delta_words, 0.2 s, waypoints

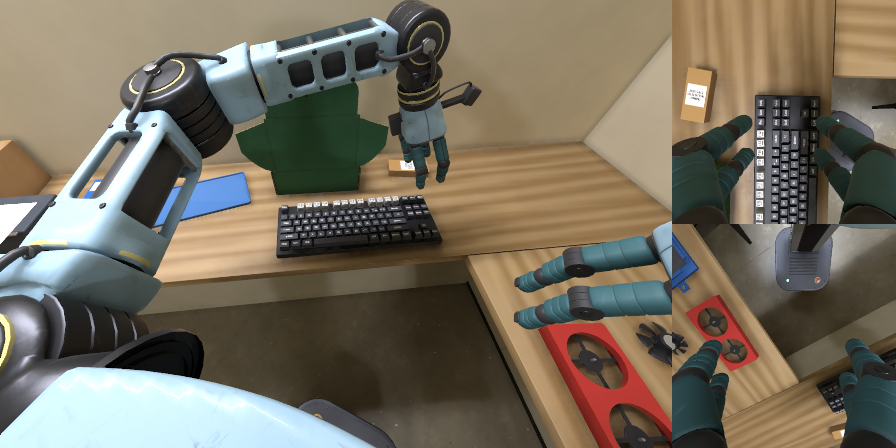R 234 220 69, 0 100 0, -91 0 42, 112, tips 19 -66 131, 19 66 131, -19 66 131, -19 -66 131. L 167 310 403, 31 95 4, 11 1 -99, 59, tips 19 38 131, 19 -38 131, -19 -39 131, -19 38 131. Base. Camera 1475, 0 77 64, 100 0 0

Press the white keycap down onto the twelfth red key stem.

R right 0t500500500i500500500m500500500r500500500 L up 7 near 4 tipaway 0 open 1t500500500i500499500m500500500r500500500 B500500500
